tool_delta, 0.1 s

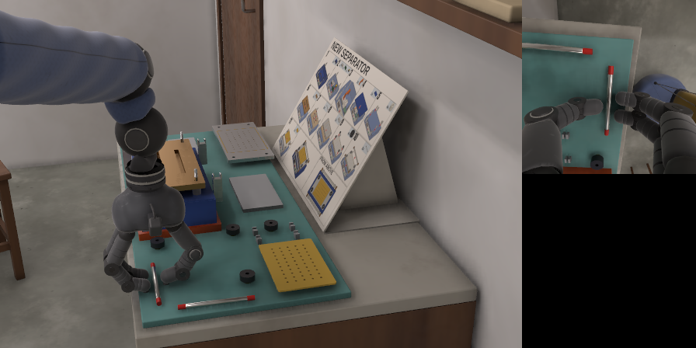R -185 633 994, 0 100 0, -98 0 -22, 17, tips 0 -21 159, 15 19 160, -15 19 160. Base. Camera 650, -1 41 91, 100 2 0

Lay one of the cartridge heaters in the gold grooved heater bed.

R500500502500500500501t500500500i500500500m500500500 B500500500
